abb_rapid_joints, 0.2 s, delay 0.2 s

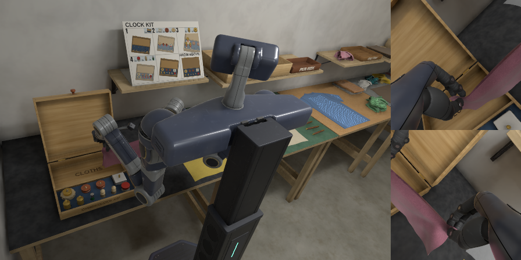R joints -30 30 -17 103 -10 -100 26, 432 68 194, 0 0 -100, 96 28 0, 0, tips 16 37 124, 24 52 125, 6 53 125, -10 43 56, -22 42 51. L joints -5 17 29 119 13 -102 -28, 436 270 174, 0 -1 -100, -99 16 -1, 3, tips 14 -38 123, 25 -50 125, 6 -61 124, -10 -43 56, -22 -42 51. Torso joints 615. Base. Camera -476 520 996, 64 -50 -59, -52 -84 15
T_ROB_R: MoveAbsJ [-30.2,30.4,-16.7,103.1,-9.9,-100.0,26.3], vmax, fine, tool0;
T_ROB_R: g_MoveTo 0.3;
T_ROB_R: Set_thumb [15.9,37.2,123.8];
T_ROB_R: Set_index [23.9,52.0,125.4];
T_ROB_R: Set_middle [6.2,53.0,125.1];
T_ROB_R: Set_ring [-10.4,43.2,55.9];
T_ROB_R: Set_little [-21.9,42.2,50.8];
T_ROB_L: MoveAbsJ [-4.8,16.7,29.2,118.8,12.7,-101.7,-28.3], vmax, fine, tool0;
T_ROB_L: g_MoveTo 2.8;
T_ROB_L: Set_thumb [14.2,-37.6,122.9];
T_ROB_L: Set_index [24.8,-49.6,125.2];
T_ROB_L: Set_middle [6.3,-61.0,123.6];
T_ROB_L: Set_ring [-9.8,-42.9,55.6];
T_ROB_L: Set_little [-22.1,-41.9,51.0];
Set_torso [615.0];
Set_base [0.0,0.0,0.0];

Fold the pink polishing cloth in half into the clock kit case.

T_ROB_R: MoveAbsJ [-35.3,35.5,-17.9,95.2,-10.1,-97.9,31.2], vmax, fine, tool0;
T_ROB_R: g_MoveTo 0.0;
T_ROB_R: Set_thumb [15.9,46.1,121.0];
T_ROB_R: Set_index [22.0,46.6,123.2];
T_ROB_R: Set_middle [6.2,48.9,122.8];
T_ROB_R: Set_ring [-10.5,43.5,55.8];
T_ROB_R: Set_little [-21.1,41.3,51.2];
T_ROB_L: MoveAbsJ [0.9,20.8,34.3,114.8,13.9,-103.8,-37.0], vmax, fine, tool0;
T_ROB_L: g_MoveTo 0.3;
T_ROB_L: Set_thumb [15.7,-43.6,120.9];
T_ROB_L: Set_index [22.3,-42.9,122.5];
T_ROB_L: Set_middle [6.3,-61.3,123.5];
T_ROB_L: Set_ring [-9.9,-42.2,56.0];
T_ROB_L: Set_little [-21.7,-41.7,51.3];
